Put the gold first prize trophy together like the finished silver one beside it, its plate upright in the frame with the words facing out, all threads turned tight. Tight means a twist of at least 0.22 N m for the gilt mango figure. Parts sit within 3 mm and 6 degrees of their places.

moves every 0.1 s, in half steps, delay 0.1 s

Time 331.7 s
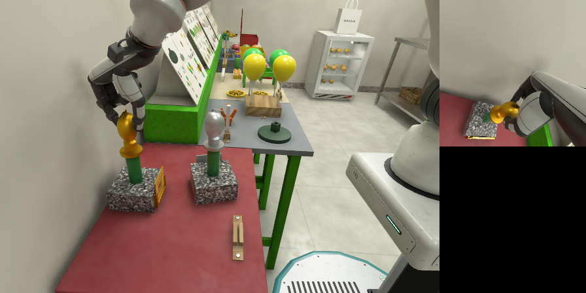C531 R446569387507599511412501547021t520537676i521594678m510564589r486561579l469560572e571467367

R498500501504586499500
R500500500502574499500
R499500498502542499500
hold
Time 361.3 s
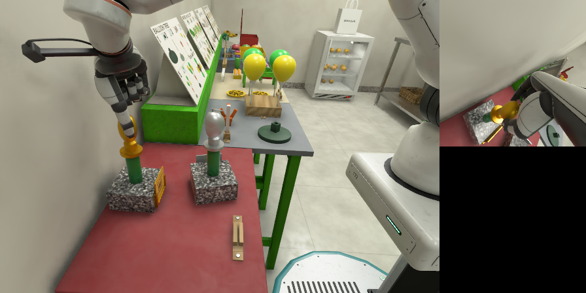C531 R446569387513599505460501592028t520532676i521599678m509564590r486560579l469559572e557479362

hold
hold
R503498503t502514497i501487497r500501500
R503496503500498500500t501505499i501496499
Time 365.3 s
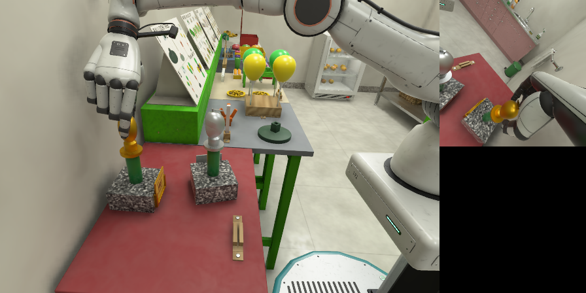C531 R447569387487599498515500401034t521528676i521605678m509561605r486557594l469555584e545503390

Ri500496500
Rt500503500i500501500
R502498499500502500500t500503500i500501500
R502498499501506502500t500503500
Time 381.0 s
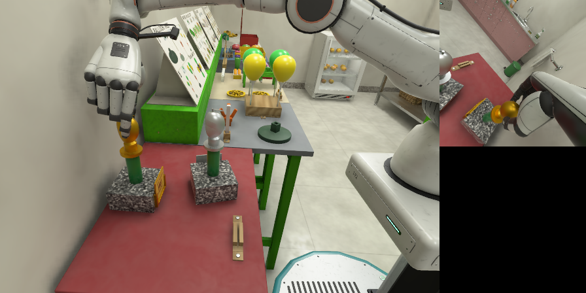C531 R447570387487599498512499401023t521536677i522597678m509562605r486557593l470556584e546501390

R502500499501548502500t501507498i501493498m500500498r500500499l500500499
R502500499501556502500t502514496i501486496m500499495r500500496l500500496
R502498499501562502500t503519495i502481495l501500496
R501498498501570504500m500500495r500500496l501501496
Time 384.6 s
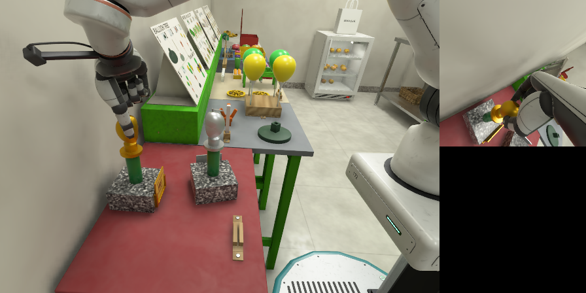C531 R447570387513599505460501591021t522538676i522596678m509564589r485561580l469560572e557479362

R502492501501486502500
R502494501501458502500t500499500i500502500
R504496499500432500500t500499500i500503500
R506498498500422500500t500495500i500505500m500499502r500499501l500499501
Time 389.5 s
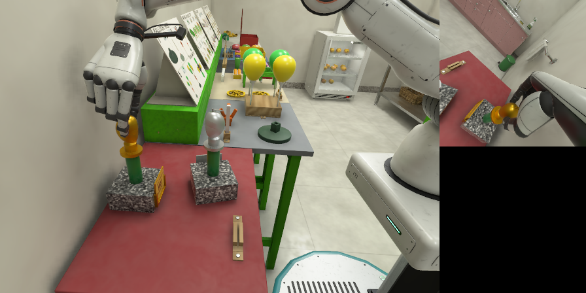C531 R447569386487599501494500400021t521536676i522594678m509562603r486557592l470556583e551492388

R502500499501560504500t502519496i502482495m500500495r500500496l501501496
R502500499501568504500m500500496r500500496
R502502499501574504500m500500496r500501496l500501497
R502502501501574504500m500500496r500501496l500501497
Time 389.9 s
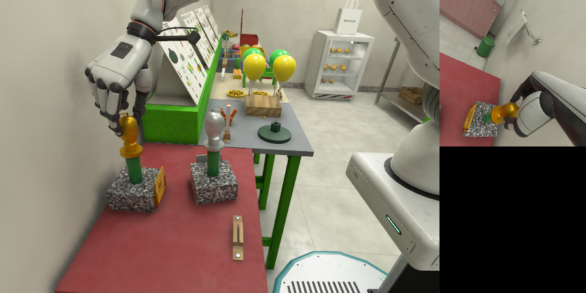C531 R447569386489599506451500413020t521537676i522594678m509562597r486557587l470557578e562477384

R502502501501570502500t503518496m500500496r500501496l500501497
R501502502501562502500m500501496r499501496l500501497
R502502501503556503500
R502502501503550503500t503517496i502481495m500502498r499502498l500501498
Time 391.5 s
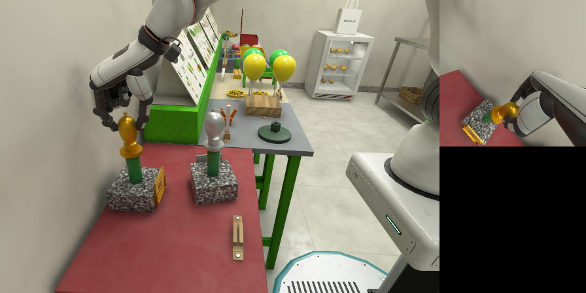C531 R447569386498599514401500485021t522538676i522596678m509564589r486560579l469559572e575465373

R503496503500482500500t499498500i500501500
R503498503500468500500t499498500i500501500
R504500501500460500500t499495500i500504500m500499502r500500502l500499501
R504500499500456500500t500492500i500508499m500499507r500497504l501498505
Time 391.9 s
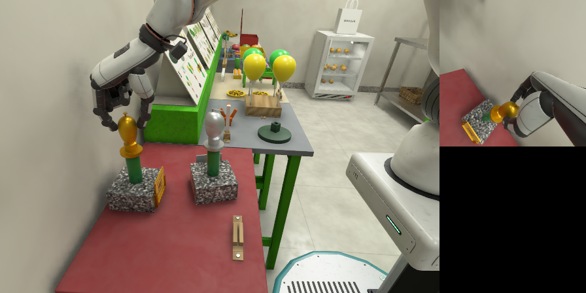C531 R447569386496599514404500472025t522535676i522599678m509564589r486559580l469559572e575466374

R502500501500450500500i500506499m500499508r500498508l500498504
R502498501498442499500i500503500m499500509r500499506l501498508
R503500503498436499500t500499500m499500508r500500504l500499505
R503500503498428499500m500499506r500500503l500500504
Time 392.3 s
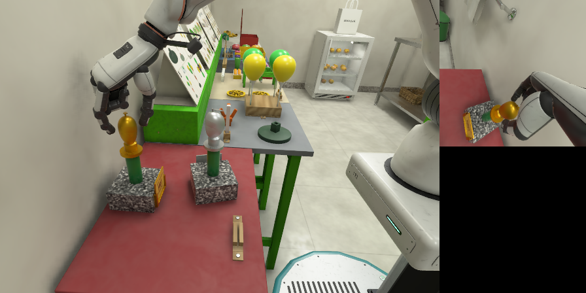C531 R447569386491599512421501438035t521528676i522606678m509563598r486557587l469557578e571469379

R502500501498424499500i500499500m500500503r500500503l501500502
R502500501498430499500m500500502r500500503l501500502
R503500503499436496500r500500503l501500502
R505500503499444496500r500500503l500499502
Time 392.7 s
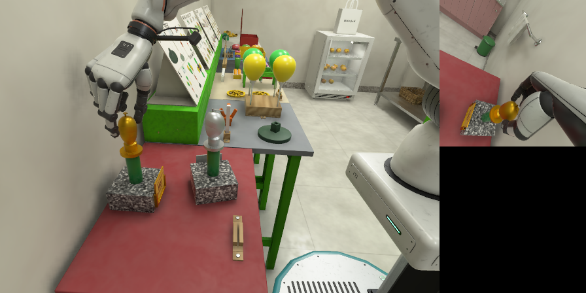C531 R447569386486599506465500406035t521528676i522605678m509562604r486557591l469556583e560480385

R502502501499452496500
R502502501499470496500
Rl501500500
hold
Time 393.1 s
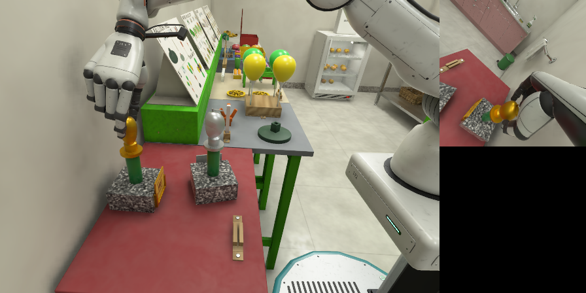C531 R447569386485599500499500400035t521528676i522605678m509562605r486557594l469555585e550493389

R503498497
Rt500502500i500498500
Rt500505500i500495500
hold
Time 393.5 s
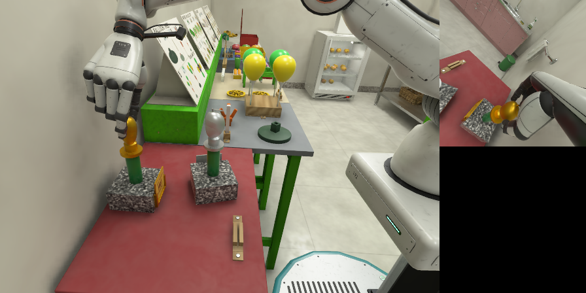C531 R447569386486599500499500400034t521528676i522605678m509562605r486557594l470555585e550494389

Rt500504500i500495500
Rt500499500i500495500
R502498499500504500500i499495500
R502498499500510500500i499495500
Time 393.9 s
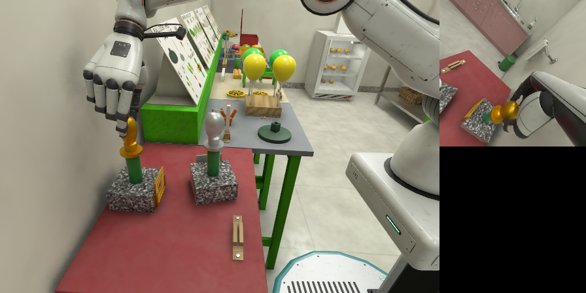C531 R447569386486599500499500400028t521532677i522599678m509562605r486557594l470555585e550494389

R502500499501528502500i500499500
R502500499501548502500t501512498i502489497m500500499r500500498l500500499
R502498499501562502500t502524495i503477493m500500495r500500496l500500496
R501498498499568502500t503534491i504468489r500500496l501500496
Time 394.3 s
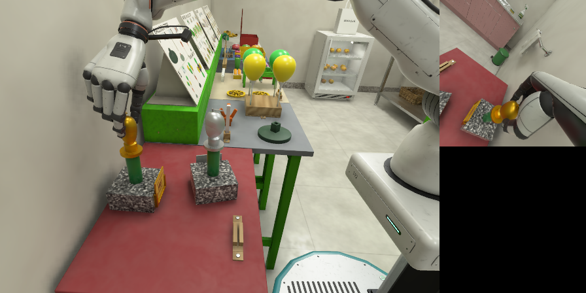C531 R447570386487599503478500402026t521532676i522596678m509562605r486557593l470555584e555486387

R504498499499558504500t503532491m500500495r500500496l501501496
R502498499501544504500t504533491i505468489m500500496r500500496l501501496
R502498499501536502500t504532491m500500496r500501496
R502498499501534502500m500500496r500501496l500501497
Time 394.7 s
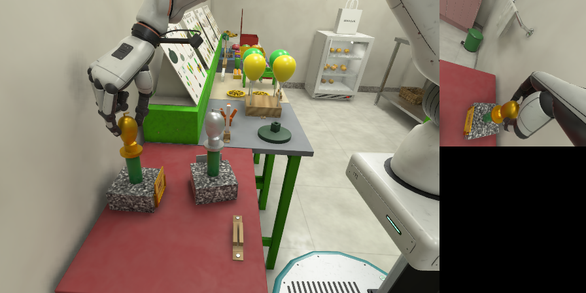C531 R447570386490599508440500420024t521534676i522595678m509562598r486557588l470556579e565474383

R502498499501532504500m500500496r500501496l500501497
R502498499501532504500m500500496r499501496l500501497
R502498499501534502500m500500496r499501497l500501497
R502498499501534502500
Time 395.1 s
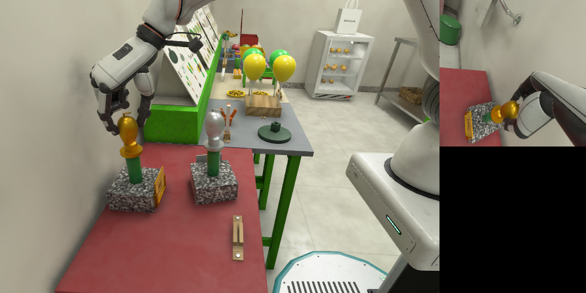C531 R447570386492599511422500438024t520534676i523595678m509562593r486558582l470558575e570470379

R502498499501534502500t505532491m500501497r500502498l500501498
R502498501501532502500
R502498501501534502500
R502498499501534502500m500501500r499502499
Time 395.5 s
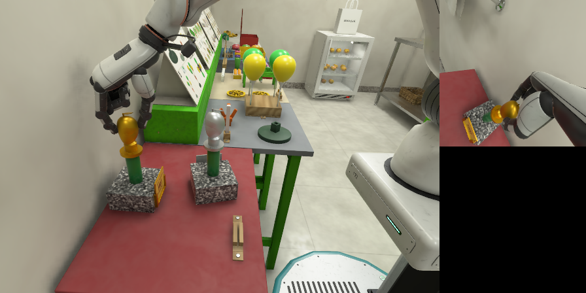C531 R447570386495599512408500460024t521534676i523595678m509563589r486560580l469559572e573467376

R502498499501534502500
R502498499502532499500
R502498499502532499500
R502498499501534502500
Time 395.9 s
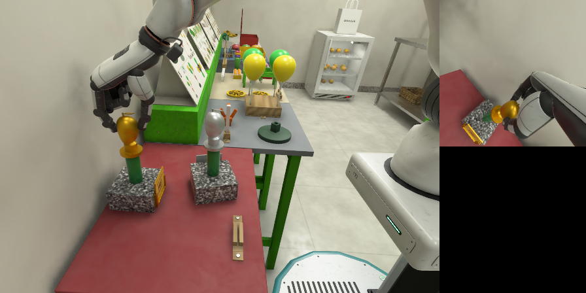C531 R447570386499599513401501484024t521534676i523596678m509564589r485561579l469559572e575465373

R504498499501534502500
R504498499502534501500
R502498499502534499500
R502498499502534499500
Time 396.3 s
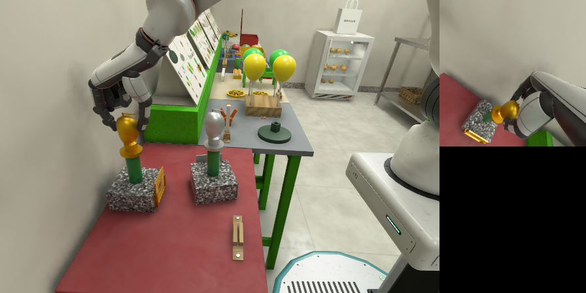C531 R447570386501599513400500510024t520534676i523596678m509564589r485561579l469559572e575465370

R502498499502534499500
R502498499502534499500t507532491
R502498501500536500500
R502498501502536501500
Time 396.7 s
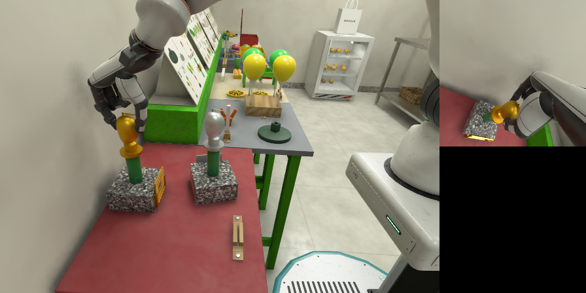C531 R447570386505599512406501534024t519534676i523596678m509564589r485561579l469559572e573466368

R504498501502536499500
R504498499502534499500t508532491i503468489
R504498501502526499500
R504498501502518499500
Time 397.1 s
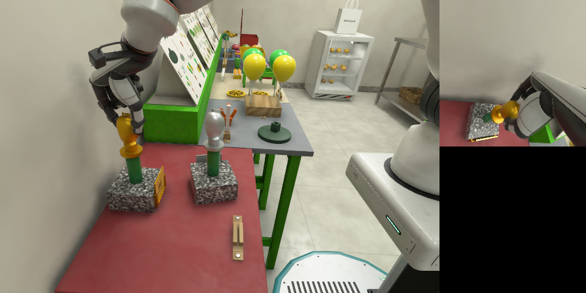C531 R446570386507599511418500557024t519535676i523596678m509564589r485561579l469559572e570468365

R504498501500514500500t510532491
R502498501500498500500
hold
hold
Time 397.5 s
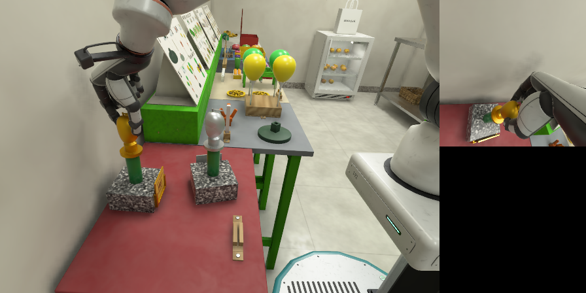C531 R446570386508599510421500561024t519534676i522596678m509564589r485561579l469559572e569469365

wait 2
Rt507524494i503476493
Rt503508498i501492498
Rt500499500i500501500
Rt500499500i500501500
Rt501498500i500501500
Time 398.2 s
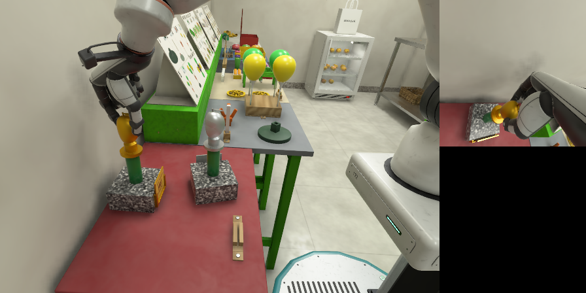C531 R446570386508599511420500560026t519533676i522597678m509564589r485561579l469559572e569469365

Rt501498500i500501500
Rt501495500i500506500m500499502r500499502l500499502
Ri500507500m500499508
Rt501498501m500497511r500497508l501497507
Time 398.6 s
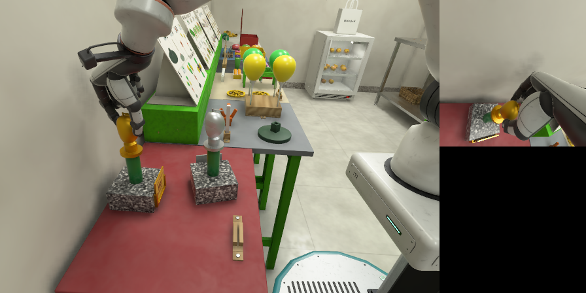C531 R446570386508599511421500561033t520529676i521602678m509563591r485560580l468559573e569469365

Ri500502500m500498510r500498505l501498505
Rm500500507r501496506l502497505
Rm500501505r501498505l501499506
hold
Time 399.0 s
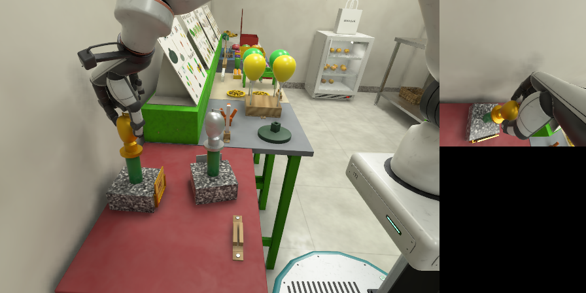C531 R446570386508599511421500561035t521528677i521606678m509561603r486556588l470555580e569469365

R502496501r500500503
Rr499501502
Rr499501502l500500501
hold
hold
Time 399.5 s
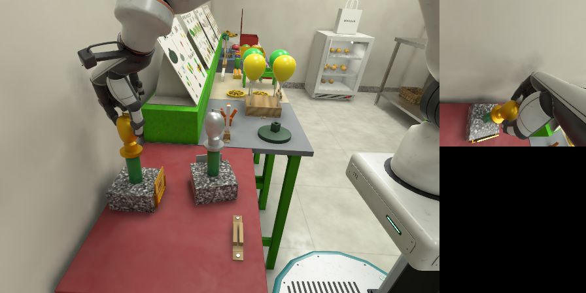C531 R446570387508599511421500561035t521528677i521606678m509562605r486557593l469555584e569469365

R504476501t501495500i500505500
R506448500t501490500i500509500r500500501
R514424498t500491500
R526418497
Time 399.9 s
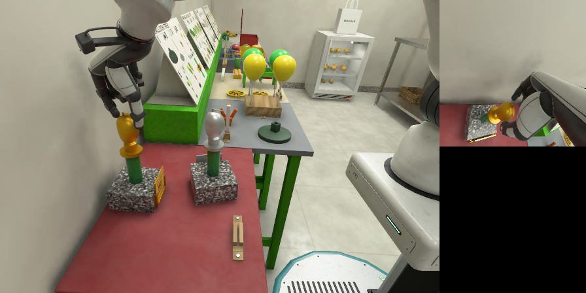C531 R447562387508599511421500561045t522521677i521612678m509562605r486557594l469555585e571468365

R548420496
R571436494
R582450491
R580458491
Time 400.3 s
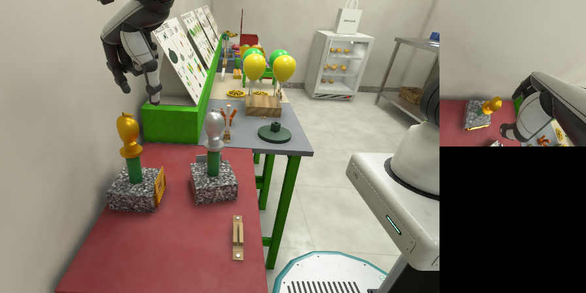C531 R459547385507599511421499561049t521518677i521614678m509562605r486557594l469555585e583461365

R564468494
R547480496
R524492498
hold
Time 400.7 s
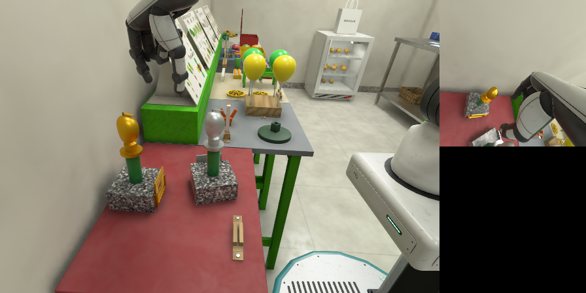C531 R471541384507599511421499561049t521518677i521614678m509562605r486557594l469555585e597455365

hold
R502498501
hold
hold
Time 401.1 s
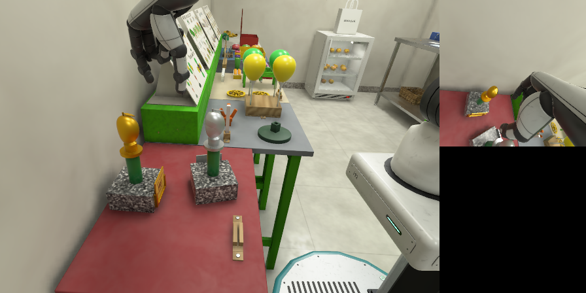C531 R471541384508599511421500561049t521518677i521614678m509562605r486557594l469555585e598455365

hold
hold
hold
hold
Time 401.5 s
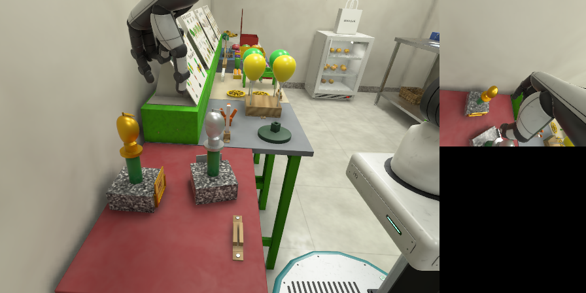C531 R471541384508599511421500561049t521518677i521614678m509562605r486557594l469555585e598455365

hold
hold
hold
hold
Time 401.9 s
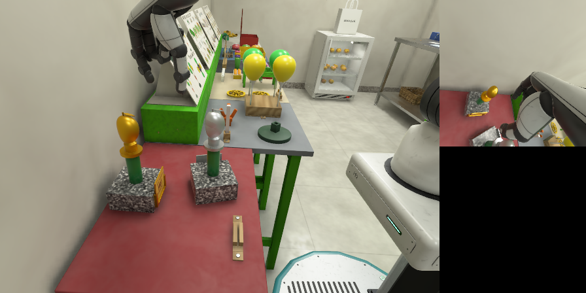C531 R471541384508599511421500561049t521518677i521614678m509562605r486557594l469555585e598455365

done
